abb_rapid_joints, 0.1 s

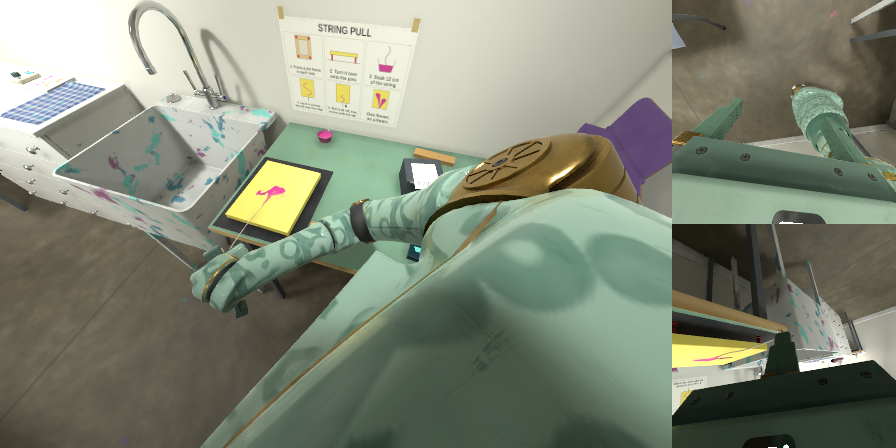R joints 41 17 -71 109 33 -117 -64, 473 -55 67, 71 -10 -70, 13 99 -1, 0. L joints -2 124 -7 132 126 -67 55, 326 378 226, 0 0 -100, 0 -100 0, 110. Torso joints 358. Base. Head -49 55. Camera 106 -54 564, 38 -43 -82, -75 -66 0
T_ROB_R: MoveAbsJ [41.1,17.4,-71.0,109.2,33.0,-116.6,-64.2], vmax, fine, tool0;
T_ROB_R: g_MoveTo 0.0;
T_ROB_L: MoveAbsJ [-2.2,124.1,-6.8,131.5,125.8,-66.6,54.9], vmax, fine, tool0;
T_ROB_L: g_MoveTo 110.0;
Set_torso [358.1];
Set_base [0.0,0.0,0.0];
Set_head [-48.8,55.1];

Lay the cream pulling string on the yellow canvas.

T_ROB_R: MoveAbsJ [41.2,15.3,-72.6,108.6,32.3,-116.3,-65.0], vmax, fine, tool0;
Set_base [0.0,-0.1,0.0];
Set_head [-48.7,55.1];
